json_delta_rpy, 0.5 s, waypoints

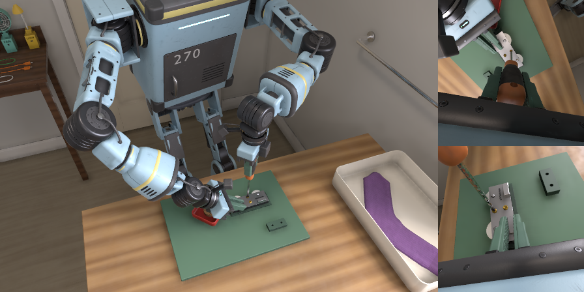R 490 -88 46, 15 75 -65, 98 -20 0, 10. L 473 -46 184, -2 1 -100, -54 84 1, 31. Base. Camera 993 -451 942, -61 35 -72, 51 86 -1

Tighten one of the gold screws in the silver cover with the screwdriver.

{"right": {"position": {"x": 0.3, "y": 0.0, "z": 0.3}, "rotation": {"roll": -0.2, "pitch": 0.2, "yaw": -0.4}, "grip": 0.00}, "left": {"position": {"x": 0.5, "y": -0.5, "z": -2.0}, "rotation": {"roll": -0.8, "pitch": -0.1, "yaw": -43.7}, "grip": 0.00}, "base": {"forward": 0.1, "left": -0.3, "turn_left": 0.0}}
